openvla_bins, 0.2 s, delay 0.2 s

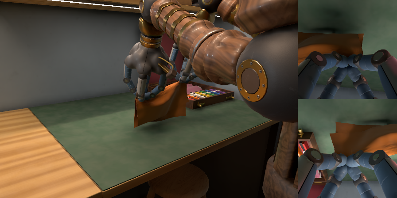R 122 -77 874, -25 81 53, -96 -29 0, 6, tips 0 -14 175, 11 -1 174, 0 11 175, -12 0 174. L -20 -14 772, -13 78 61, -18 59 -79, 8, tips 0 14 176, 11 1 175, -1 -13 175, -11 -1 175. Base. Camera 324, 3 -96 -28

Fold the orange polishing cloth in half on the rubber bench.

131 138 124 122 127 125 0 128 128 128 128 128 128 128 128 128 128 128 128 130 135 126 124 127 125 0 128 128 128 128 128 128 128 128 128 128 128 128 128 128 128
